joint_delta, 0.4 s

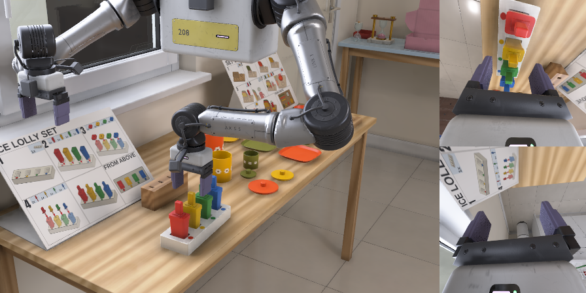R joints 52 32 -47 105 62 -115 54, 512 -188 336, 0 0 -100, 0 100 0, 94. L joints 51 36 -90 120 51 -86 -95, 338 107 149, 0 0 -100, -2 -100 0, 70. Torso joints 419. Base. Camera 1361 731 747, -82 -44 -38, -48 88 1

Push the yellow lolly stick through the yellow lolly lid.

L530549524670545413585500 B500500500
